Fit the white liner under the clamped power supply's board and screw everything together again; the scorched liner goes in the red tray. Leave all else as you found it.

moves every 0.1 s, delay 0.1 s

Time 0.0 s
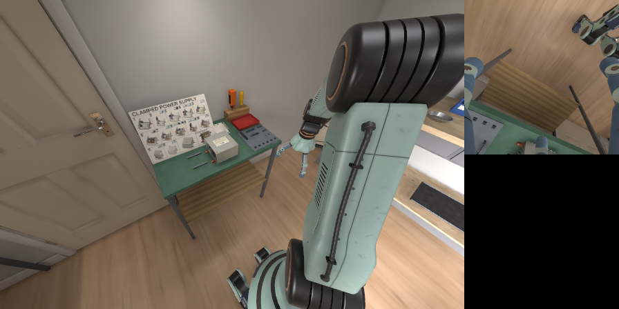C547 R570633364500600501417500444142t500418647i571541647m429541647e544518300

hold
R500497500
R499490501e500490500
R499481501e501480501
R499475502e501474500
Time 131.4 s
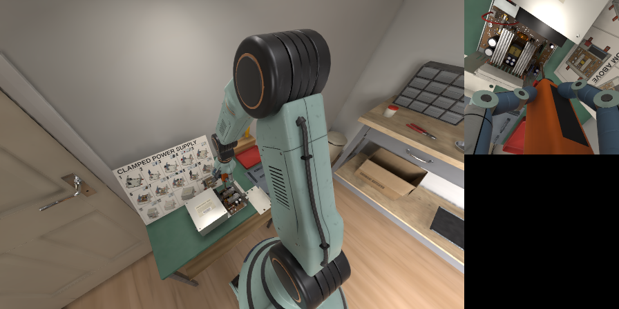C547 R489655358498600509444491582033t500486643i523517645m472514645e513522307

hold
R501509499
hold
hold
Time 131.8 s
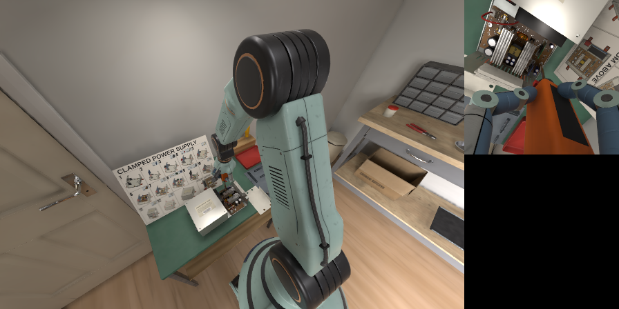C547 R489655358498600509444491582033t500486643i522517645m472514645e513522307

R500509500
hold
hold
hold
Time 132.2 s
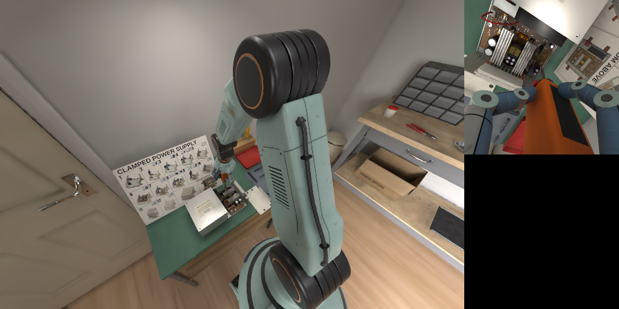C547 R489655358498600509444491582033t500486643i522517645m472514645e513522307

hold
hold
hold
hold
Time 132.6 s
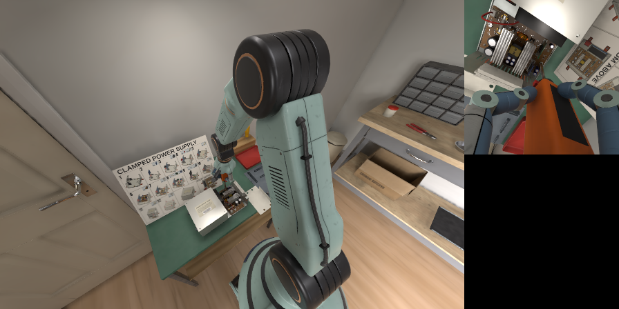C547 R489655358498600509444491582033t500486643i522517645m471514645e513522307

R501504499
R501499499
R500496499
R500491500
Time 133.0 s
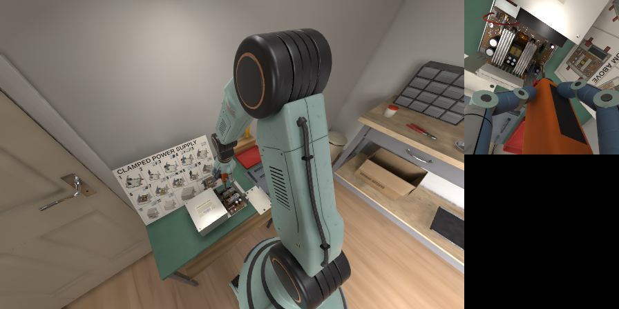C547 R490654357498600508444492582034t500485644i523516645m472513645e514521306

R500479501
R500467502
R500456506
R502453514
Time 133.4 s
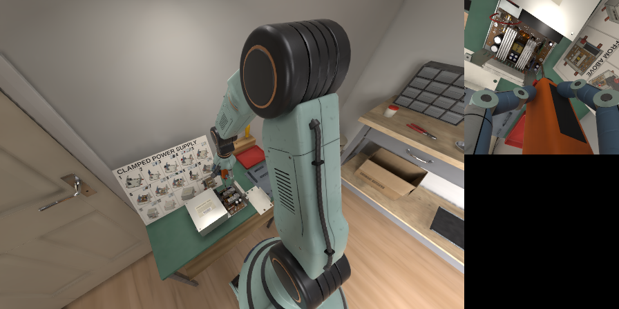C547 R490646358498600508444492582034t500485644i523516645m472513645e517518301

R507471533
R511491553500499500500
R513502562
R513502562500499500500
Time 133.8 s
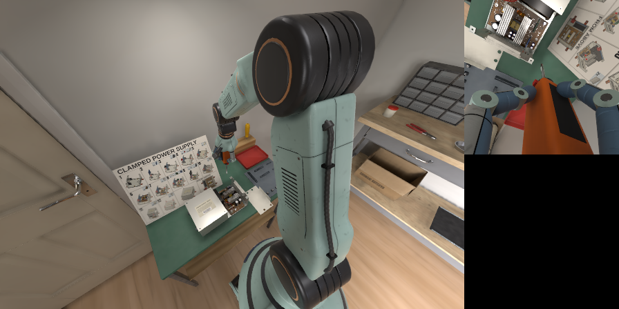C547 R492633372498600508443492582034t500485644i523516645m472513645e519518303

R514502561
R514502560501499500500
R514502560
R513502561
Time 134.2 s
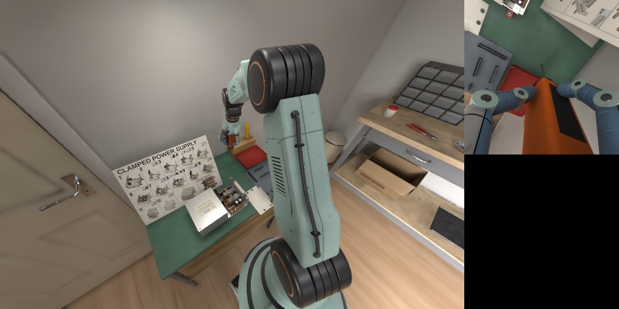C547 R499633398498600507442493581034t500485644i523516645m472513645e519529321

R513502560502499500500
R513502557
R511502549
R508502538
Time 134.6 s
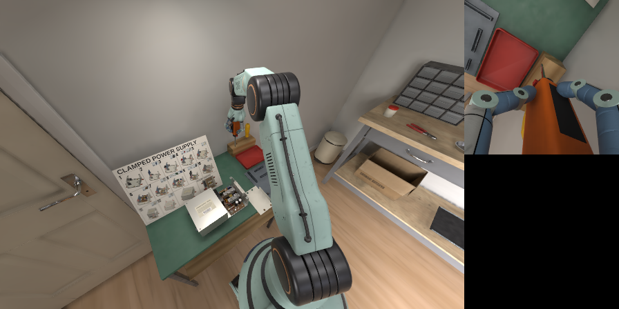C547 R505634424498600507441493581034t500485644i523516645m472513645e521547338

R504500521
hold
R500499500
Rt500526483i466480477
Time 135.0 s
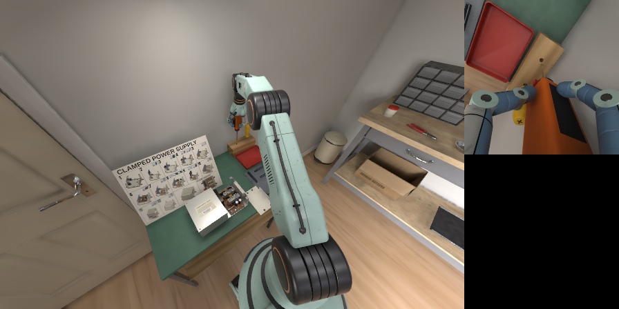C547 R507635435498600508441492581034t500485644i523516645m472513645e522558345

R500501500
R500506499
R499512498
R499514499501500500500
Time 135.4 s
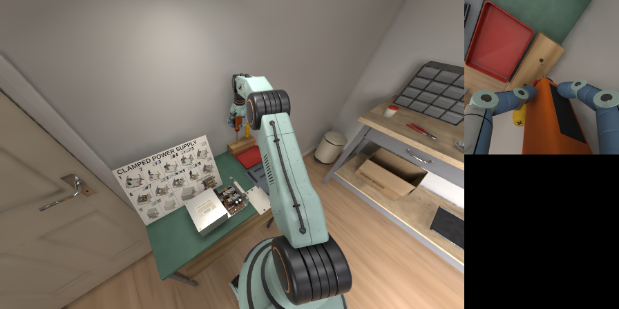C547 R507636434498600508441492581034t500485644i523516645m471513645e522558345

R500514499
R500508500
R500502500
hold
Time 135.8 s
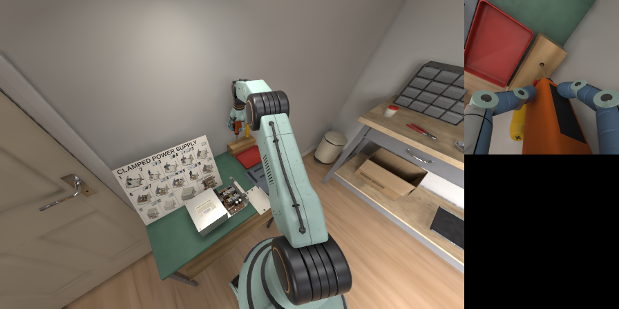C547 R507642434498600509441492580034t500485644i523516645m471513645e522559345

hold
R500510499
R500521499
R500526500
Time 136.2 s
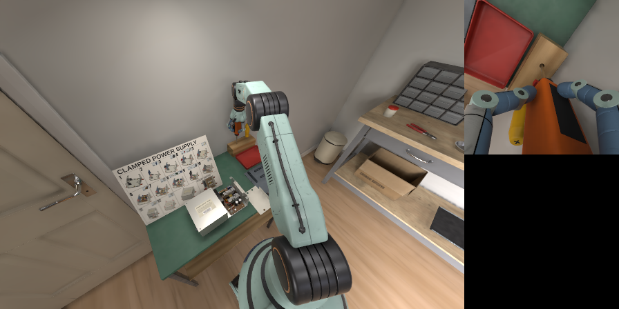C547 R507645434498600509441492581034t500485644i523516645m471513645e522560346

R500524500
R500520500
R500514499
R500507500
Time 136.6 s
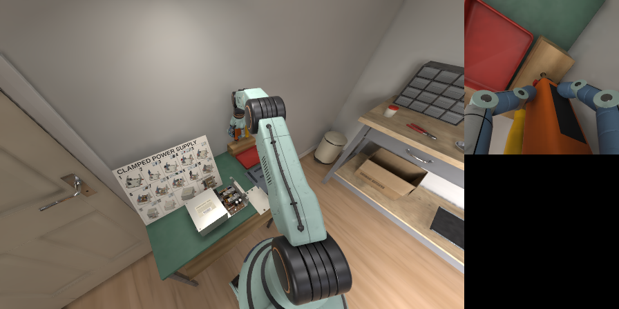C547 R507655434498600509441492581034t500485644i523516645m471513645e521564348

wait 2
R500501500t500520488i473483485m529485485
Rt500507497i490494497m511494497
Rt500499500i501500500m499500500
Rt500497500i502501500m498501500
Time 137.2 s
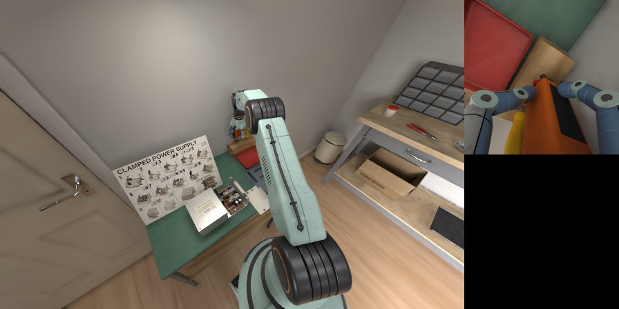C547 R507656435498600509441491580035t500484644i523517645m470513646e521565348

Rt500495500i504502500m497502500
Rt500478501i513506500m490508500
Rt500478502i516506501m489511500
Rt500484502i509502501m493507501
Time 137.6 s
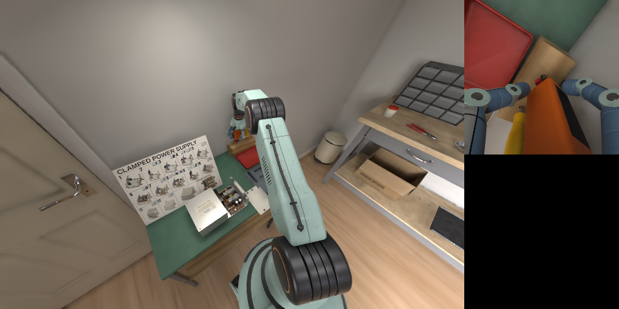C547 R507657434498600509441492581056t500470645i531521646m464518646e521565348

Ri500498501m500502501
Rm505498500
Rm506497500
Ri499499500
